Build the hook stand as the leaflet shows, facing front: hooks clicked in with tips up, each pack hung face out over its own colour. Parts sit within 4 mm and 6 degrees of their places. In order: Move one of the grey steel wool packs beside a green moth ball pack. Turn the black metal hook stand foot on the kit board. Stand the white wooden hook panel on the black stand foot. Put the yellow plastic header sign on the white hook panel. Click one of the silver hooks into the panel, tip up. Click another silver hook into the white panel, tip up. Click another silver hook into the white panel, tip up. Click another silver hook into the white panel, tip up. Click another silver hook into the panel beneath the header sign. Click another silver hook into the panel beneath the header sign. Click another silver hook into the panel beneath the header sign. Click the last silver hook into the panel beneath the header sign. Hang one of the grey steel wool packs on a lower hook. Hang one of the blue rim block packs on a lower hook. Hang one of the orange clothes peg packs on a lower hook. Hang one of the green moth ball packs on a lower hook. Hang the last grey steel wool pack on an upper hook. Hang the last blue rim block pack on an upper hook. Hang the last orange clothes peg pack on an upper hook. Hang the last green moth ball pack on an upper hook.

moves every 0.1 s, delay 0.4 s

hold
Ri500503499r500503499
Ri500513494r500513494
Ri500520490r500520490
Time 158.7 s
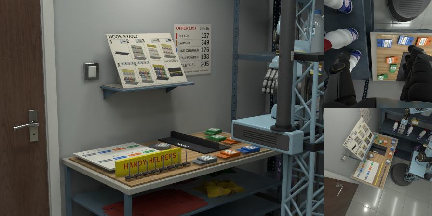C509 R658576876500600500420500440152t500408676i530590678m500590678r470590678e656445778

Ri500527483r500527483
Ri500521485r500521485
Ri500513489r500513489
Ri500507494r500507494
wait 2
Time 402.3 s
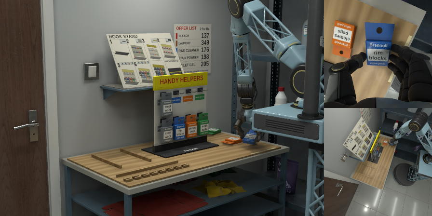C509 R617638865516593532586503449062t500456676i530542678m500542678r470542678e593467797

R446477479518478500500
R448475479518479502500
R450474480518480503500
R453473482518481504500e482503482
R455471483518482505500
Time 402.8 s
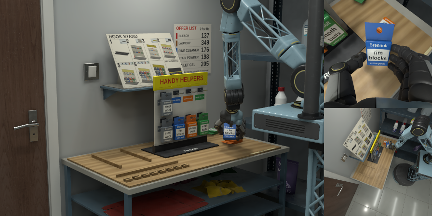C509 R588629855503576565599504491062t500456676i530542678m500542678r470542678e583463785

R457471483518483506500
R460471485518484506500
R463473487518484507500
R465474489518485508500
R470476490517485508500e480521499
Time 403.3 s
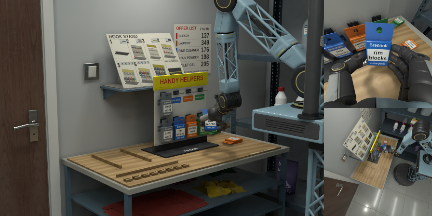C509 R565616847478556580597505523062t500456676i530542678m500542678r470542678e575463775

R475479493517487508500
R480482495515489507500
R484487498512491505500
R492493500508495503500
hold
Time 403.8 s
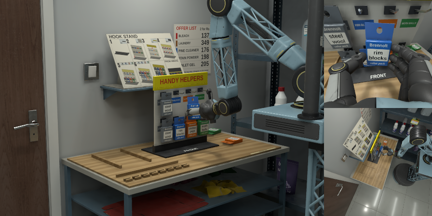C509 R544600839449525582585504552062t500456676i530542678m500542678r470542678e567468771

hold
hold
hold
hold
hold
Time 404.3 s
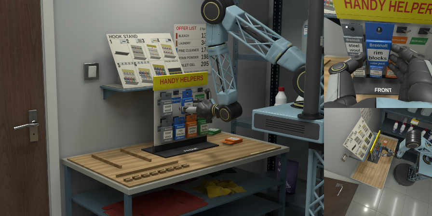C509 R537594837437507578578499563062t500456676i530542678m500542678r470542678e562475772

R500500501
hold
hold
hold
R495499508500499499500
R489499515499499497500
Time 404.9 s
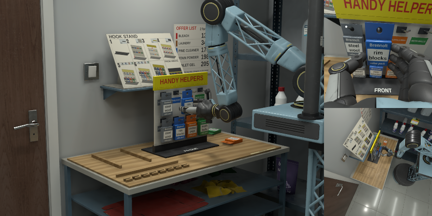C509 R537594837437507578578500563062t500456676i530542678m500542678r470542678e562476772

R488500518497498493500
R491501514494499491500
R492500512493499491500
R492500512493500493500e513480491
R494500508495500495500
hold
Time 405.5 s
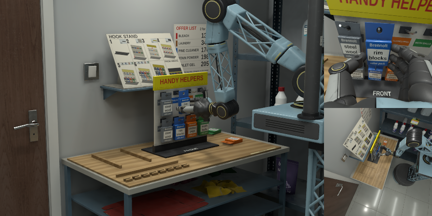C509 R533595843437512576577496564062t500456676i530542678m500542678r470542678e564473772

hold
hold
hold
R501501499
Rt500503499r500499500
